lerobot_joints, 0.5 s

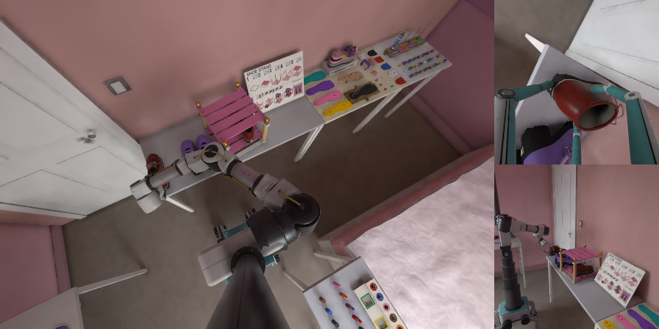R joints 74 -18 -103 67 -140 79 -84, 532 287 91, 61 1 -80, 80 1 61, 78, tips 0 -60 199, 33 19 199, -33 19 199. Torso joints 427. Base. Camera 35 -24 1166, 32 -16 -93, -44 -90 0
{"j1.pos": 74.0, "j2.pos": -18.1, "j3.pos": -102.6, "j4.pos": 67.0, "j5.pos": -140.2, "j6.pos": 78.6, "j7.pos": -84.1, "grip.pos": 45, "thumb_x.pos": 0.0, "thumb_y.pos": -59.8, "thumb_z.pos": 198.8, "index_x.pos": 33.2, "index_y.pos": 18.6, "index_z.pos": 199.0, "middle_x.pos": -33.4, "middle_y.pos": 19.4, "middle_z.pos": 199.2, "t1.pos": 426.6, "forward.pos": 0.0, "left.pos": 0.0, "turn_left.pos": 0.0}

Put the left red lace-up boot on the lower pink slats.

{"j1.pos": 85.2, "j2.pos": -15.8, "j3.pos": -94.2, "j4.pos": 76.1, "j5.pos": -132.5, "j6.pos": 88.0, "j7.pos": -86.3, "grip.pos": 36, "thumb_x.pos": 0.0, "thumb_y.pos": -27.2, "thumb_z.pos": 195.9, "index_x.pos": -4.9, "index_y.pos": -2.5, "index_z.pos": 185.9, "middle_x.pos": 5.6, "middle_y.pos": -4.7, "middle_z.pos": 185.2, "t1.pos": 427.5, "forward.pos": 0.1, "left.pos": -0.1, "turn_left.pos": 0.0}
